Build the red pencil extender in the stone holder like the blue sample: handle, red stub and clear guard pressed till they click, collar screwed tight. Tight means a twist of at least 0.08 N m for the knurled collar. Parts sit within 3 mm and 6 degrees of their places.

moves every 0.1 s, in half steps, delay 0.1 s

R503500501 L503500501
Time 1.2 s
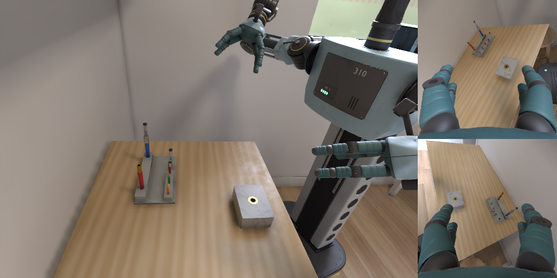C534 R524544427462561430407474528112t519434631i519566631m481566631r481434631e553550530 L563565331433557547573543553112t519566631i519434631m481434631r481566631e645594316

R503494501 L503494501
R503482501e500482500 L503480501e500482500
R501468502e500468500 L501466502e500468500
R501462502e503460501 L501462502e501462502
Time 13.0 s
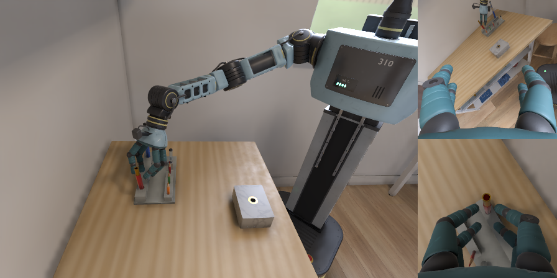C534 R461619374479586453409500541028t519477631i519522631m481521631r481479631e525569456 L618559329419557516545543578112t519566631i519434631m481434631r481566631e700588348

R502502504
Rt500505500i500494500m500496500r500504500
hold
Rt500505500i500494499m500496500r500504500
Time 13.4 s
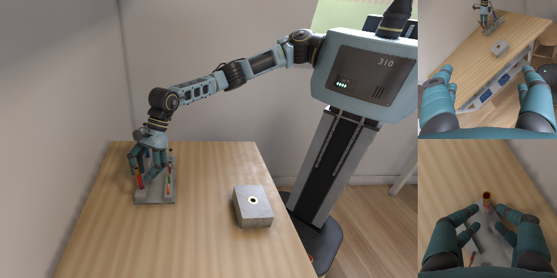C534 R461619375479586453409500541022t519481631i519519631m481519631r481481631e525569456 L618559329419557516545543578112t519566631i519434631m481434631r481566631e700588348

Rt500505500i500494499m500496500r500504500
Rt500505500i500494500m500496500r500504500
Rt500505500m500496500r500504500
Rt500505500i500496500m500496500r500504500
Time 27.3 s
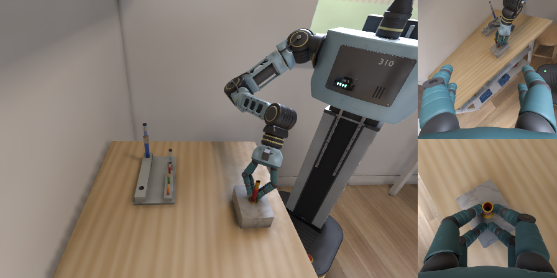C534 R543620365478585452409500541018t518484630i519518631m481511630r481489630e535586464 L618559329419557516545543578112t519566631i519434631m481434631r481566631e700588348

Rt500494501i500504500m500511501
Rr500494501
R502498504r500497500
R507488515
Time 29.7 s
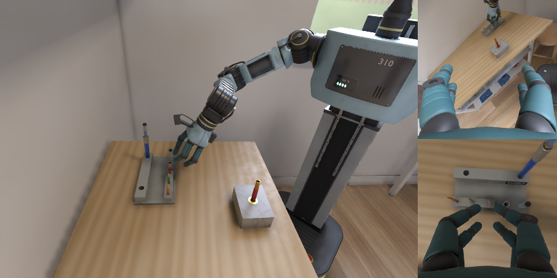C534 R484615390452587493486500599021t518482631i519519631m481518631r481482631e527575468 L618559329419557516545543578112t519566631i519434631m481434631r481566631e700588348

R481498502
hold
hold
hold
R500516500
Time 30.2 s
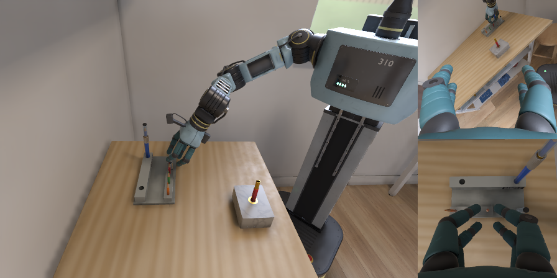C534 R481615390451587495489500599021t518482631i519519631m481518631r481482631e527575467 L618559329419557516545543578112t519566631i519434631m481434631r481566631e700588348

R502536499
R503552501
R503558501501500502500
R503554501
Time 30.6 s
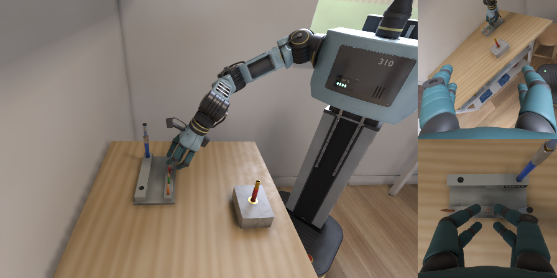C534 R481620390451587495489500599021t518482631i519519631m481518631r481482631e528577467 L618559329419557516545543578112t519566631i519434631m481434631r481566631e700588348

R503542501e503506497
R501526502
hold
hold
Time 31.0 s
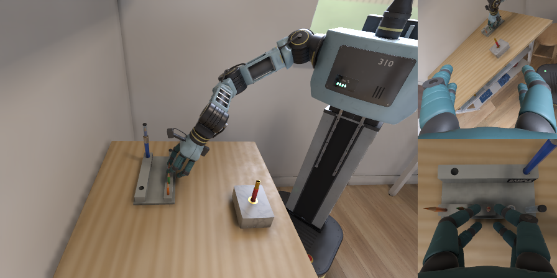C534 R481627390451587495490500599021t518482631i519519631m481518631r481482631e528577467 L618559329419557516545543578112t519566631i519434631m481434631r481566631e700588348

Rt500505500i500495500m500495500r500505500
hold
Rt500505500i500495500m500495500r500505500
Rt500505500i500495500m500495500r500505500
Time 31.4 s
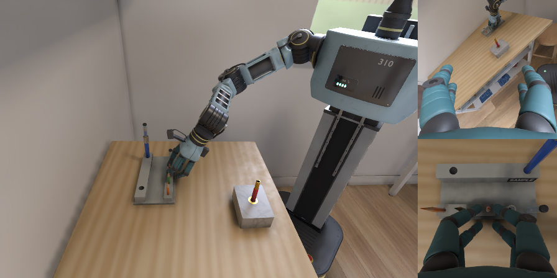C534 R481627390451587495490500599013t518486631i519515631m481515631r481485631e528577467 L618559329419557516545543578112t519566631i519434631m481434631r481566631e700588348

Rt500505500i500495500m500495500r500505500
Rt500505500i500495500m500495500r500505500
Rt500505500i500495500m500495500r500505500
Rt501500500i500500499m500495500r500505500
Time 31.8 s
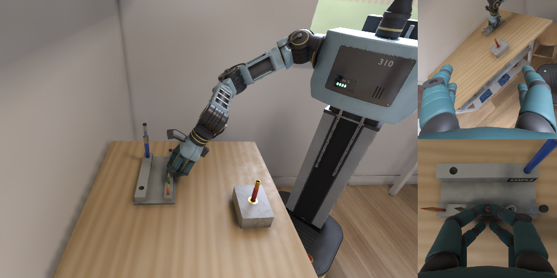C534 R481627390451587495490500599004t518491631i519511632m481510631r481491631e528577467 L618559329419557516545543578112t519566631i519434631m481434631r481566631e700588348

Rt500502499i500497499m500498499r500502499
Rt500505497i500491496m500494497r500506497
Rt500509496i500486494m500490494r500510494
Rm500490495r500510495
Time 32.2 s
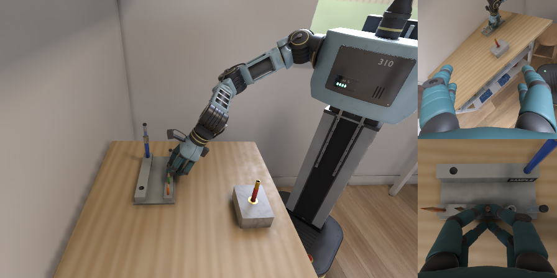C534 R481627390451587495489500599003t519492631i519511631m481507631r481494631e528577467 L618559329419557516545543578112t519566631i519434631m481434631r481566631e700588348

hold
hold
R501478502
R503456501
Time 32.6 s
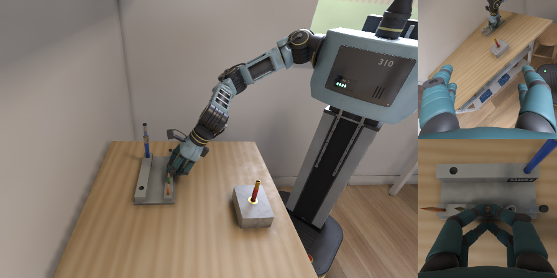C534 R481627390451587495489500599002t519492631i519510631m481506630r481494630e528577467 L618559329419557516545543578112t519566631i519434631m481434631r481566631e700588348

R511428499500498500500
R523416496500492500500
R548422489500478500500
R574438484500466500500
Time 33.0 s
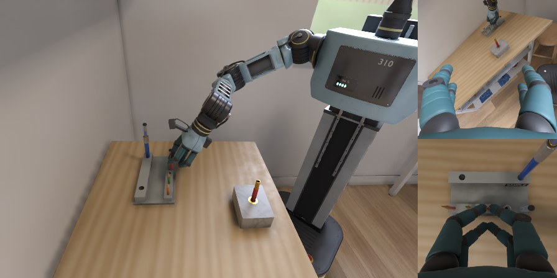C534 R484615389451587493485500599002t519492631i519510631m481506630r481494630e526574468 L618559329419557516545543578112t519566631i519434631m481434631r481566631e700588348

R596454478500456500500
R603464475502452499500
R605468474501452497500
R605470474501452497500
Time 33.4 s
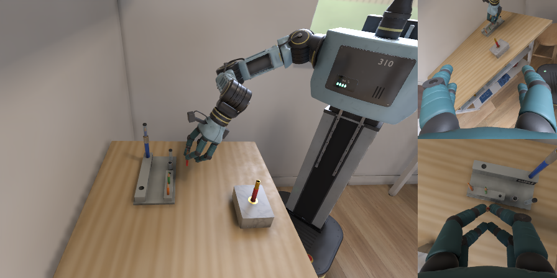C534 R500608384454587481461500592002t519492631i519510631m481506630r481494630e525573471 L618559329419557516545543578112t519566631i519434631m481434631r481566631e700588348

R605470474499452498500
R604468472500450500500
R604468472500450500500
R603468471502450499500
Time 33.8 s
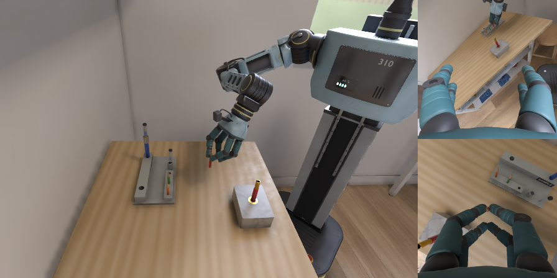C534 R517603380461587469438500578002t519492631i519510631m481506630r481494630e525573470 L618559329419557516545543578112t519566631i519434631m481434631r481566631e700588348

R603470471501450497500
R601468471499450498500
R598470473499452498500
R593470473499454498500e508506464
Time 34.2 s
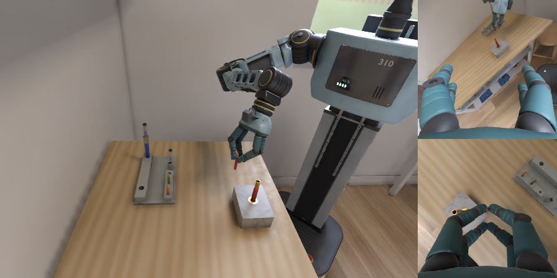C534 R533598374471587460419500558002t519492631i519510631m481506630r481494630e525572466 L618559329419557516545543578112t519566631i519434631m481434631r481566631e700588348

R578476478500462500500
R562480481500470500500
R537488490
hold
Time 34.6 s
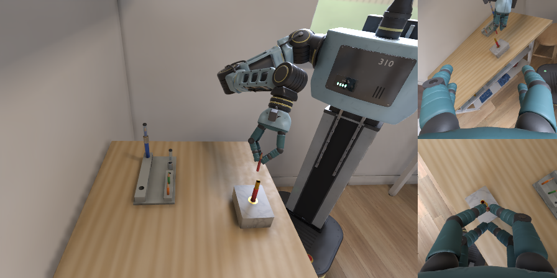C534 R545594371478587455409499542002t519492631i519510631m481506630r481494630e526573460 L618559329419557516545543578112t519566631i519434631m481434631r481566631e700588348

R507496501499496498500
hold
hold
hold
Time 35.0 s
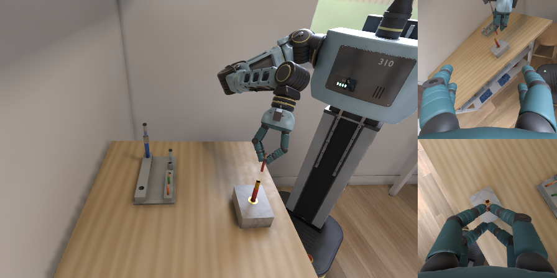C534 R545594370480587455409500540002t519492631i519510631m481506630r481494630e526573460 L618559329419557516545543578112t519566631i519434631m481434631r481566631e700588348

R494504487501500502500i501487495
R488510475503500503500i501487495
R486514469i501488495
R489514476i501488494
R494514487i501488494
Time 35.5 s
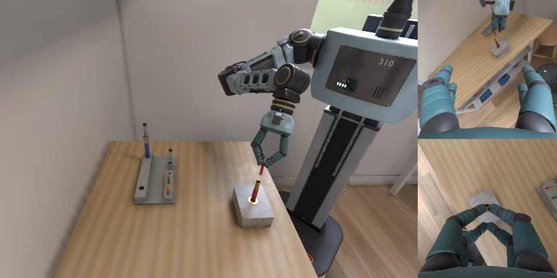C534 R544596367479588456409498540002t519492631i519510631m481506630r481494630e527573457 L618559329419557516545543578112t519566631i519434631m481434631r481566631e700588348

R498514495i502488494
R499516498i502488495
R500516500i502488495
R501520502i502488495
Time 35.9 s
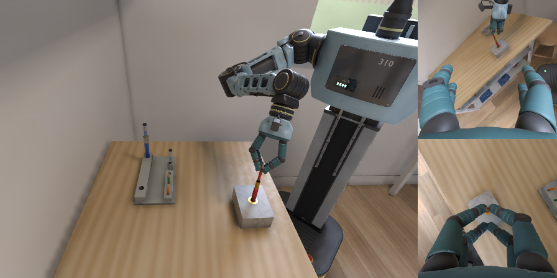C534 R543598365479588456409498540002t519492631i519510631m481506630r481494630e528574457 L618559329419557516545543578112t519566631i519434631m481434631r481566631e700588348

R500524504t499507497i502488495
R500528504i502488495
R499528503i502487495
R501520502t500507497i502487495
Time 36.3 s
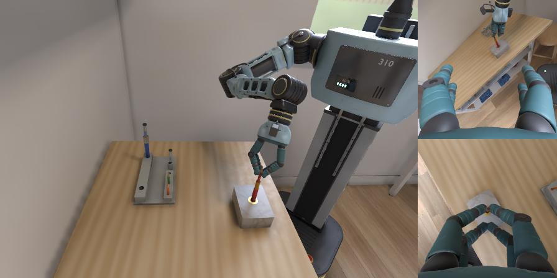C534 R543602365479587456409498540002t518492631i519510631m481506630r481494630e528575458 L618559329419557516545543578112t519566631i519434631m481434631r481566631e700588348

Ri502487495
Ri502488494
Ri502488494
Ri502487494
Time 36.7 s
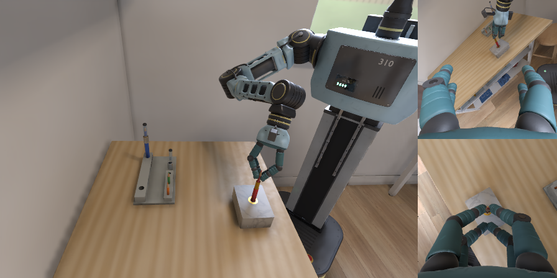C534 R543604365479587456409498540002t518492631i519510631m481506630r481494630e528576458 L618559329419557516545543578112t519566631i519434631m481434631r481566631e700588348

Ri502488495
Rt500515492i501475486m500479488r500521488
R501502502t500526483i501461470m500465472r500535472
R501506502t500533476i501454457m500458459r500542459
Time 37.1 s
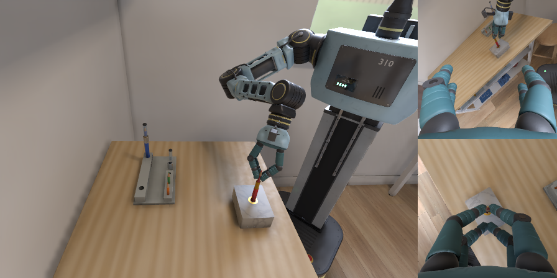C534 R543605365479587456409498540000t518493630i519509631m481505630r481495630e528576458 L618559329419557516545543578112t519566631i519434631m481434631r481566631e700588348

R501512502i501454456r500542458
R499516503i501454456m500459459r500541459
R499522503i501454456
R499524503t500531477i501454456
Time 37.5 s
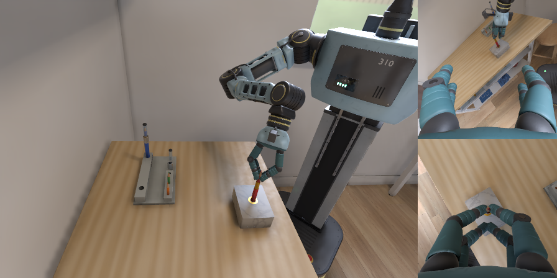C534 R543605365478587455409498541000t518494629i519509631m481505629r481496629e528576459 L618559329419557516545543578112t519566631i519434631m481434631r481566631e700588348

hold
hold
hold
R499502503t500530479i501454456
R499494503
